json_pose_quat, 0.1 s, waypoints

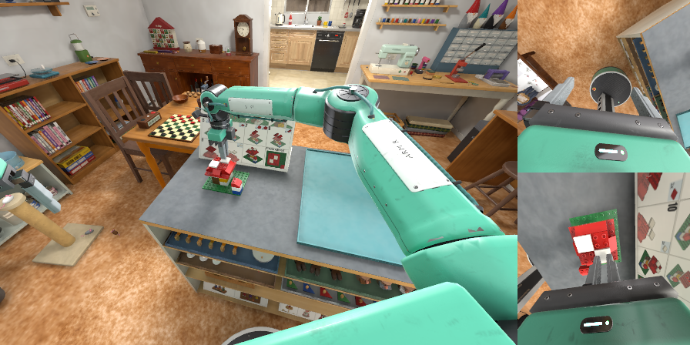R 713 -14 128, 0 0 -100, 90 -44 0, 11. L 416 380 264, -1 0 -100, 39 -92 0, 110. Base. Camera 136 -16 561, 71 -16 -68, -22 -98 0
{"right": {"position": [0.713, -0.014, 0.128], "rotation": [0.003, -0.850, -0.527, 0.000], "gripper": 0.011}, "left": {"position": [0.416, 0.380, 0.264], "rotation": [0.001, -0.980, -0.198, 0.003], "gripper": 0.110}, "base": [0.000, 0.000, 0.000]}

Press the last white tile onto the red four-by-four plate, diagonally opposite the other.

{"right": {"position": [0.711, -0.013, 0.116], "rotation": [0.004, -0.850, -0.527, 0.000]}, "base": [0.000, 0.000, 0.001]}
